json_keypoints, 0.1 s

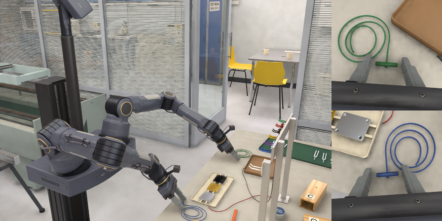R 498 48 816, 57 22 -79, 37 -93 0, 53. L 562 566 816, 54 37 -76, 57 -82 0, 53. Base. Camera 1021 -951 1634, -48 81 -34, 86 51 -2
{"right": {"points": [429.1, 21.5, 910.2, 484.6, 82.2, 815.6, 511.3, 14.5, 815.8]}, "left": {"points": [497.7, 521.9, 906.6, 582.8, 536.4, 815.6, 541.5, 596.2, 815.6]}, "base": [0.0, 0.0, 0.000]}

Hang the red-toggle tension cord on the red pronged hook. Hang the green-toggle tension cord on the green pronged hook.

{"right": {"points": [429.1, 21.9, 909.2, 492.4, 63.6, 814.7, 504.3, 33.2, 814.9]}, "left": {"points": [497.7, 522.0, 905.4, 571.1, 553.0, 814.3, 552.6, 579.8, 814.3]}, "base": [-0.1, -0.2, 0.000]}
